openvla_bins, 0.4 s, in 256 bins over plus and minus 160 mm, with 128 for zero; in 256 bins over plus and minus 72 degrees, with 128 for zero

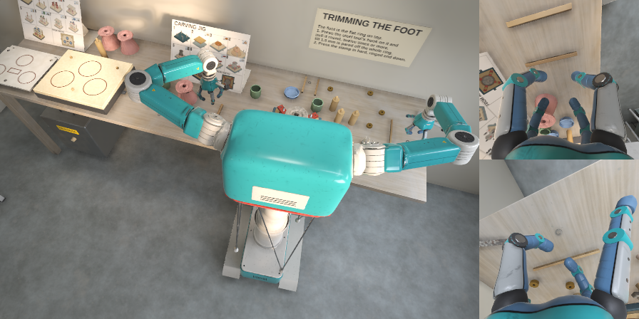R 822 -123 1459, 0 51 86, -99 9 -5, 27, tips 0 -20 111, 93 0 111, 0 20 111, -96 0 108. L -132 -287 1425, -1 52 85, 26 83 -50, 53, tips 0 33 123, 33 0 123, 0 -33 123, -33 0 123. Base. Camera 1256, 0 -52 -86

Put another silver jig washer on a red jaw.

127 143 152 128 128 128 54 128 128 128 128 128 128 128 128 128 128 128 128 128 128 128 128 128 128 107 128 128 128 128 128 128 128 128 128 128 128 128 128 128 128
